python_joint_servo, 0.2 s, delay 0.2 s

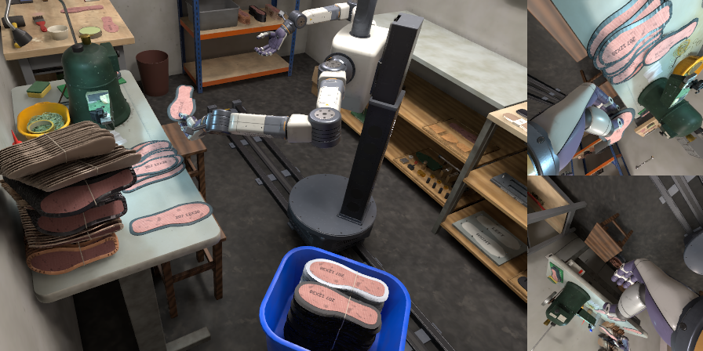R joints 92 70 -96 121 -90 32 -12, 551 -151 925, 53 85 2, 13 -6 -99, 47, tips 15 16 124, 21 78 126, 4 78 126, -13 78 122, -28 80 109. L joints 85 109 -94 99 -45 35 -63, 485 571 918, 92 -39 9, -13 -6 99, 0, tips 15 -35 124, 21 -50 125, 4 -48 126, -13 -47 122, -28 -49 109. Torso joints 543. Base. Camera -267 1540 1706, 30 -70 -65, -89 -45 6
right.servo_j([1.606, 1.220, -1.679, 2.109, -1.569, 0.551, -0.208])
right.gripper.move(0.047)
right.move_thumb(0.015, 0.016, 0.124)
right.move_index(0.021, 0.078, 0.126)
right.move_middle(0.004, 0.078, 0.126)
right.move_ring(-0.013, 0.078, 0.122)
right.move_little(-0.028, 0.080, 0.109)
left.servo_j([1.485, 1.901, -1.640, 1.733, -0.777, 0.603, -1.094])
left.gripper.move(0.000)
left.move_thumb(0.015, -0.035, 0.124)
left.move_index(0.021, -0.050, 0.125)
left.move_middle(0.004, -0.048, 0.126)
left.move_ring(-0.013, -0.047, 0.122)
left.move_little(-0.028, -0.049, 0.109)
torso.move(0.543)
base.move(0.000, 0.000, 0.000)

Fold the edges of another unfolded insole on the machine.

right.move_ring(-0.013, 0.077, 0.122)
left.servo_j([1.501, 1.865, -1.663, 1.432, -0.681, 0.650, -1.181])
left.move_thumb(0.016, -0.048, 0.120)
left.move_index(0.020, -0.044, 0.123)
left.move_middle(0.005, -0.042, 0.123)
left.move_little(-0.028, -0.050, 0.109)
